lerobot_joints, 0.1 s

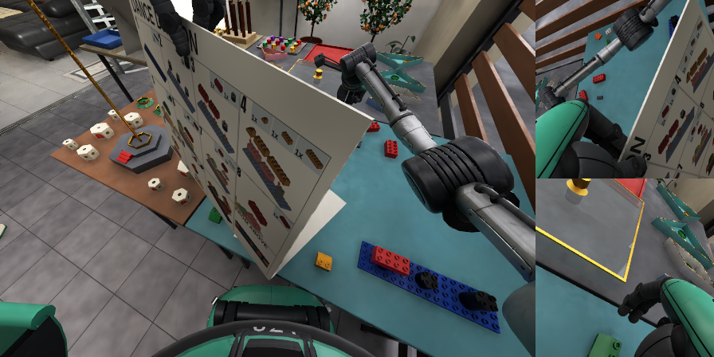R joints 76 12 -38 45 12 -74 49, 753 -226 836, 0 0 -100, 86 -51 0, 59, tips 15 9 124, 24 83 125, 6 84 125, -10 41 66, -21 39 60. L joints 111 44 -57 104 116 -100 -11, 399 103 1152, -2 17 -98, -13 98 17, 0, tips 25 -40 124, 24 -53 127, 5 -43 120, -10 -43 56, -22 -42 51. Torso joints 191. Base. Head 3 44. Camera 162 4 1225, 57 4 -82, 5 -100 -1
{"right_j1.pos": 75.6, "right_j2.pos": 11.7, "right_j3.pos": -38.0, "right_j4.pos": 44.8, "right_j5.pos": 12.3, "right_j6.pos": -74.2, "right_j7.pos": 48.6, "right_grip.pos": 62, "right_thumb_x.pos": 15.2, "right_thumb_y.pos": 9.3, "right_thumb_z.pos": 124.3, "right_index_x.pos": 23.6, "right_index_y.pos": 83.4, "right_index_z.pos": 125.2, "right_middle_x.pos": 6.5, "right_middle_y.pos": 83.6, "right_middle_z.pos": 124.8, "right_ring_x.pos": -10.0, "right_ring_y.pos": 40.5, "right_ring_z.pos": 66.3, "right_little_x.pos": -21.2, "right_little_y.pos": 38.7, "right_little_z.pos": 59.7, "left_j1.pos": 111.2, "left_j2.pos": 43.6, "left_j3.pos": -56.7, "left_j4.pos": 103.9, "left_j5.pos": 116.4, "left_j6.pos": -100.0, "left_j7.pos": -10.8, "left_grip.pos": 0, "left_thumb_x.pos": 25.0, "left_thumb_y.pos": -40.5, "left_thumb_z.pos": 124.2, "left_index_x.pos": 23.8, "left_index_y.pos": -53.2, "left_index_z.pos": 126.5, "left_middle_x.pos": 5.5, "left_middle_y.pos": -42.7, "left_middle_z.pos": 120.0, "left_ring_x.pos": -10.5, "left_ring_y.pos": -43.4, "left_ring_z.pos": 55.7, "left_little_x.pos": -22.0, "left_little_y.pos": -41.5, "left_little_z.pos": 51.2, "t1.pos": 190.6, "forward.pos": 0.0, "left.pos": 0.0, "turn_left.pos": 0.0, "pan.pos": 3.0, "tilt.pos": 44.0}

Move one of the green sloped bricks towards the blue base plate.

{"right_j1.pos": 75.6, "right_j2.pos": 11.7, "right_j3.pos": -38.1, "right_j4.pos": 45.0, "right_j5.pos": 12.2, "right_j6.pos": -74.3, "right_j7.pos": 48.7, "right_grip.pos": 61, "right_thumb_x.pos": 14.4, "right_thumb_y.pos": 9.5, "right_thumb_z.pos": 124.3, "right_index_x.pos": 23.5, "right_index_y.pos": 83.6, "right_index_z.pos": 125.2, "right_middle_x.pos": 6.0, "right_middle_y.pos": 83.0, "right_middle_z.pos": 124.7, "right_ring_x.pos": -10.0, "right_ring_y.pos": 40.7, "right_ring_z.pos": 65.9, "right_little_x.pos": -20.9, "right_little_y.pos": 38.7, "right_little_z.pos": 59.8, "left_j1.pos": 111.3, "left_j2.pos": 43.5, "left_j3.pos": -56.7, "left_j4.pos": 103.8, "left_j5.pos": 116.4, "left_j6.pos": -100.1, "left_j7.pos": -10.7, "left_grip.pos": 0, "left_thumb_x.pos": 8.6, "left_thumb_y.pos": -66.0, "left_thumb_z.pos": 111.9, "left_index_x.pos": 20.5, "left_index_y.pos": -38.8, "left_index_z.pos": 120.7, "left_middle_x.pos": 4.1, "left_middle_y.pos": -33.8, "left_middle_z.pos": 113.2, "left_ring_x.pos": -10.3, "left_ring_y.pos": -42.9, "left_ring_z.pos": 55.8, "left_little_x.pos": -21.2, "left_little_y.pos": -40.6, "left_little_z.pos": 52.0, "t1.pos": 190.7, "forward.pos": 0.0, "left.pos": 0.0, "turn_left.pos": 0.0, "pan.pos": 3.0, "tilt.pos": 43.9}
